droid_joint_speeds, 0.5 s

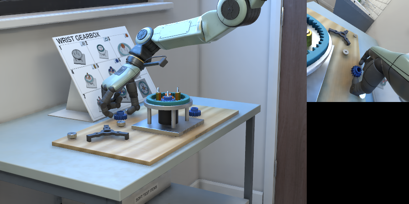R joints -1 29 48 39 -69 -84, 655 143 22, 1 2 -100, 29 96 2, 32, tips 21 21 132, 21 91 133, 8 52 89, -13 48 80. Torso joints 780. Camera -422 1288 451, 62 -75 -24, -78 -63 -2

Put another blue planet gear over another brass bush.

[0.00, 0.01, -0.04, 0.01, 0.02, -0.02, 0.77, 0.002, 0.009, -0.006, 0.003, -0.008, -0.006, 0.000, 0.000, 0.000, 0.000, 0.000, 0.000, 0.000]
